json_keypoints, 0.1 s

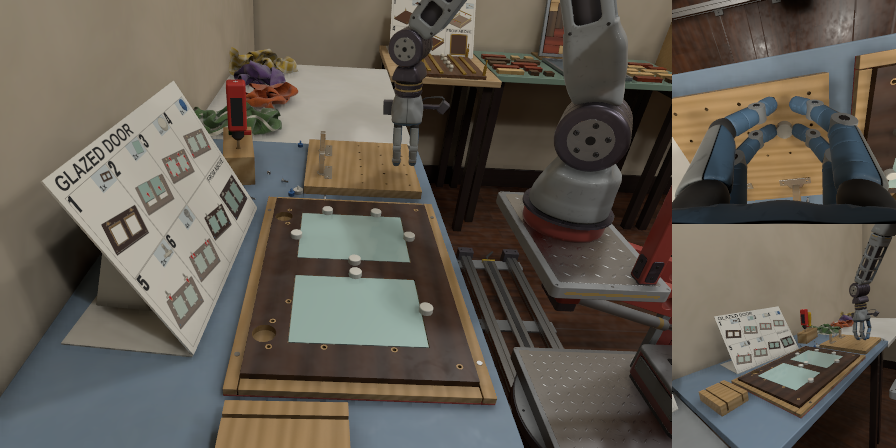R 612 -186 893, -8 0 -100, 14 99 -1, 13, tips 19 -15 147, 18 14 146, -18 16 147, -18 -16 147. Base. Camera 800 875 1356, -3 -85 -53, -100 0 5
{"arm": {"points": [621.1, -186.2, 1012.7, 609.6, -202.3, 893.2, 614.1, -170.0, 892.9], "thumb": [18.6, -14.6, 146.8], "index": [18.4, 14.0, 146.3], "middle": [-18.4, 16.3, 147.3], "ring": [-18.4, -16.1, 147.1]}, "base": [0.0, 0.0, 0.000]}

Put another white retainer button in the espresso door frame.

{"arm": {"points": [643.3, -136.4, 1015.4, 633.4, -152.3, 895.7, 636.8, -119.4, 895.6], "thumb": [18.1, -14.8, 146.8], "index": [18.4, 14.3, 146.4], "middle": [-18.4, 6.8, 143.8], "ring": [-18.4, -7.2, 144.1]}, "base": [0.0, 0.1, 0.000]}
